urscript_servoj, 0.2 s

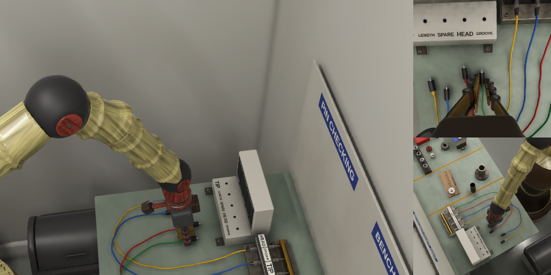R joints -14 29 28 94 -6 22 27, 598 136 22, 11 -1 -99, -12 -99 0, 12. Torso joints 297. Camera 355 -683 1400, 22 62 -75, 95 -31 3
servoj([-0.2515, 0.5138, 0.4947, 1.6486, -0.0985, 0.3806, 0.4644])
rq_move(231)
set_torso([0.297])

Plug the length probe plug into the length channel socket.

servoj([-0.2564, 0.4895, 0.4852, 1.6579, -0.1333, 0.4152, 0.4807])
rq_move(255)
